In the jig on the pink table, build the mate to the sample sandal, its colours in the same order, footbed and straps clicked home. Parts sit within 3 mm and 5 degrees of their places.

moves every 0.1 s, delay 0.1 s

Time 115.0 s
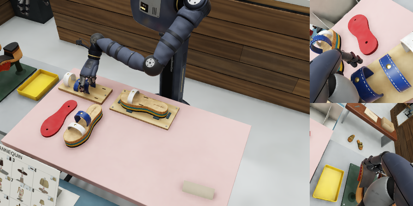C546 R360679568500600500441500419096t515488623i521606624m504606625r487607622l472604602e388637667 L416760528500600499540500592091t515506624i524400626m507400625r490460566l479461560e496715511

L500504500500500501500t500495500i500504500m500506500e499495496
Lt500494500i500504500m500506500
Lt500494500i500504500m500505500
Lt500495500i500504500m500505500
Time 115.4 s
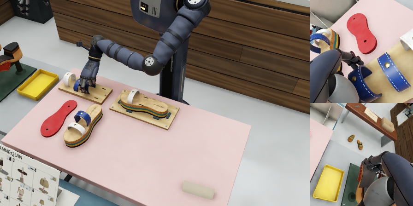C546 R360679568500600500441500419096t515488623i521606624m504606625r487607622l472604602e388637667 L415762528499600499540501592077t515499624i524406626m506408625r490460566l479461560e496713510

Lt500495500i500504500m500505500
Lt500495500i500504500m500505500
Lt500499500i500504500m500501500
Li500504500
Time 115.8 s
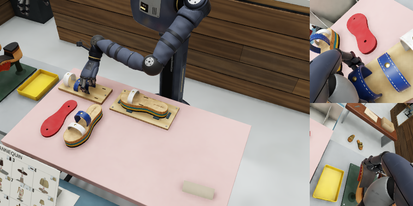C546 R360679568500600500441500419096t515488623i521606624m504606625r487607622l472604602e388637667 L415762528499600499540501592067t515494624i523411626m506413625r490460566l479461560e496713510

Li500504500
Lt500490500m500505500l500500499
Lt501469496i499513499m500514498r500500498l500500498
Lt504451488i498523498m499523495r500500497l501500497
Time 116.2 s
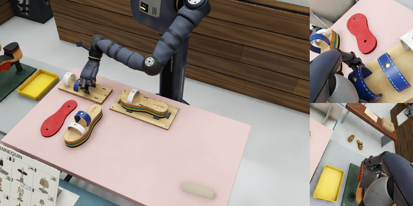C546 R360679568500600500441500419096t515488623i521606624m504606625r487607622l472604602e388637667 L416762528499600499540501592065t515494624i524414625m506413625r490460566l479461560e496713510

Lt505447484i498526496m499526493
Lt505447482i498529495m499528492r500500497l501499497
Lr500500497
Ll500500498
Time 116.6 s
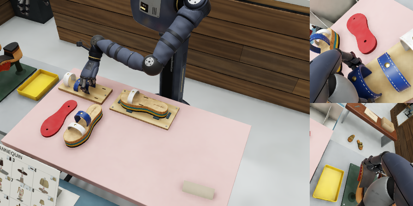C546 R360679568500600500441500419096t515488623i521606624m504606625r487607622l472604602e388637667 L416762528499600499540501592061t515490625i523414625m506414625r490460562l479461557e496713510

Lr500500497l500500498
Ll502503503
hold
Ll502503504
Ll502502504
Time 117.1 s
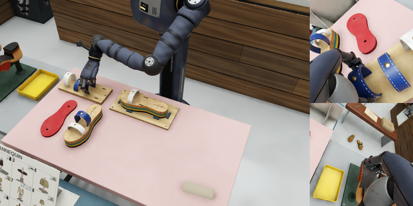C546 R360679568500600500441500419096t515488623i521606624m504606625r487607622l472604602e388637667 L416762528499600499540501592061t515490625i523414625m506414625r491460559l480463557e496713510

hold
hold
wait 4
L501491499
L504481498
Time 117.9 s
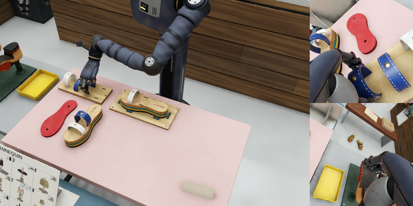C546 R360679568500600500441500419096t515488623i521606624m504606625r487607622l472604602e388637667 L416762528499600499540501592061t515490625i523414625m506414625r491460559l481465560e496713510

L517473492e507482478
L533470486e518479467
L545470481e530486466
L550473479e538492469
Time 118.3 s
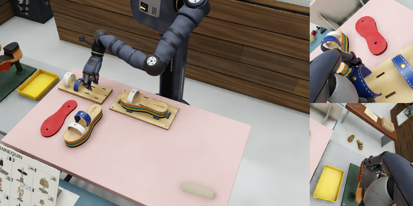C546 R360679568500600500441500419096t515488623i521606624m504606625r487607622l472604602e388637667 L423751525499600499540501592061t515490625i523414625m506414625r491460559l481465560e500707502

L552476478e542492472
L553478478e545491474
L553481478e549491477
L554484478e553490480
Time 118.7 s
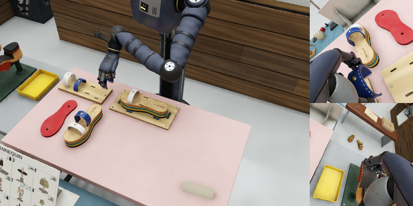C546 R360679568500600500441500419096t515488623i521606624m504606625r487607622l472604602e388637667 L445741516499600499540501592061t515490625i523414625m506414625r491460559l481465560e518703489

L556487478500500499500e558488483
L556491477e563486488
L555500477e569486495
L551509479e569487502
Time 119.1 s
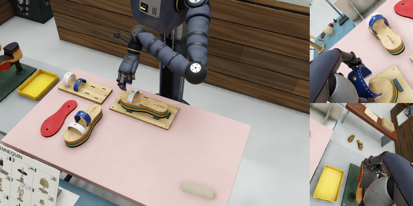C546 R360679568500600500441500419096t515488623i521606624m504606625r487607622l472604602e388637667 L469735507499600499540501591061t515490625i523414625m506414625r491460559l481465560e544698482

L537521485e553494507
L521529492e533502509
L509526496e515505507
L502518499
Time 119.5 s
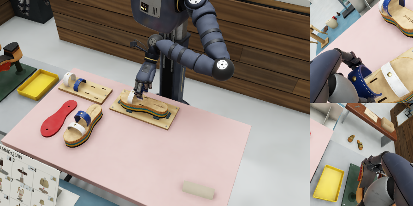C546 R361678568500600500441500419096t515488623i521606624m504606625r487607622l472604602e388637667 L485743500499600499540501591061t515490625i523414625m506414625r491460559l481465560e567696485

L500510500
hold
hold
L500499500
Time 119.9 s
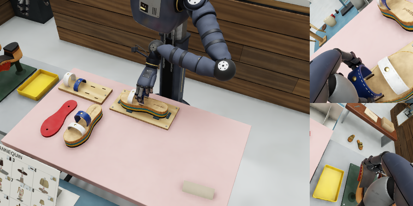C546 R360679568500600500441500419096t515488623i521606624m504606625r487607622l472604602e388637667 L486748500500600499540501592061t515490625i523414625m506414625r491460559l481465560e568697486

hold
hold
hold
L499501501
L499502501
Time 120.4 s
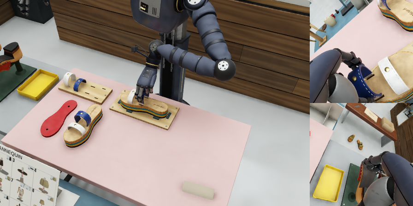C546 R360679568500600500441500419096t515488623i521606624m504606625r487607622l472604602e388637667 L486748500500600499540501592061t515490625i523414625m506414625r491460559l481465560e568697486

L500504501
L500506500
L500506500
L500505500
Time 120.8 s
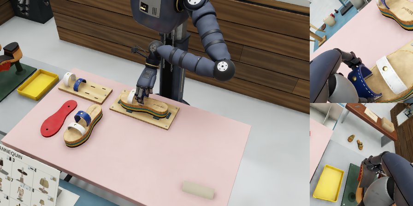C546 R360679568500600500441500419096t515488623i521606624m504606625r487607622l472604602e388637667 L485749500500600499540501592061t515490625i523414625m506414625r491460559l481465560e568698486

L500505500
hold
hold
L500502500
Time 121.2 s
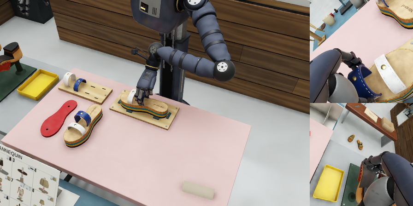C546 R360679568500600500441500419096t515488623i521606624m504606625r487607622l472604602e388637667 L485751500500600499540501592061t515490625i523414625m506414625r491460559l481465560e568699486

L500504500
L500505500
L500507500
hold
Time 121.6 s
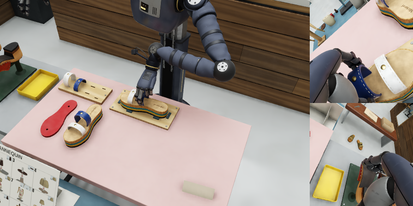C546 R360679568500600500441500419096t515488623i521606624m504606625r487607622l472604602e388637667 L485751500499600499540501592061t515491624i523414625m506414625r491460559l481465560e568699487

L501508500
hold
hold
L500507500
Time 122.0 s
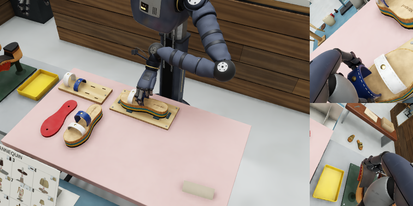C546 R361679568500600500441500419096t515488623i521606624m504606625r487607622l472604602e388637667 L485752500499600499540501592061t515491624i523415625m506415624r491460559l481465560e568699487

hold
L500506500t504459489i499522497m500521495l500501500
L500504500t501485499i500507500m500507499l500501500
L500501500t500501500i500499500m500499500l500499500
Lt500502500i500498500m500498500l500499500
L500499501t500502500i500497500m500497500
